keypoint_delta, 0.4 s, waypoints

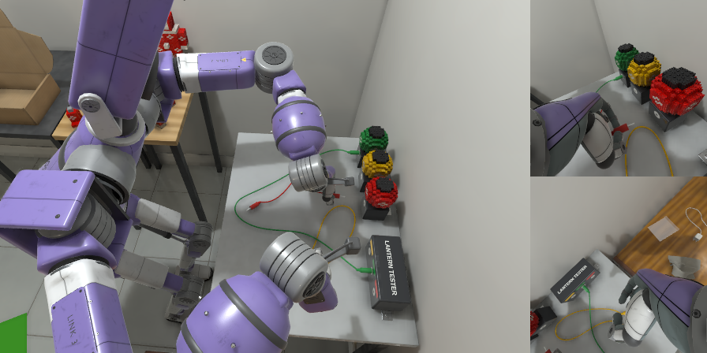R 96 622 223, 14 68 72, 24 68 -69, 9, tips 18 29 106, 18 64 107, 7 43 74, -10 40 66. L 161 757 464, 26 94 -21, -18 -17 -97, 0, tips 18 -38 105, 19 -59 107, 7 -45 63, -10 -43 56. Base. Camera 823, -2 81 58, 100 2 0

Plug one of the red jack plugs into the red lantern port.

R500500500500497503502503497t500500500i500500500m500500500r500500500 L536529495508501509503501509t501492496i501508496m500500500r500500500 B500500500
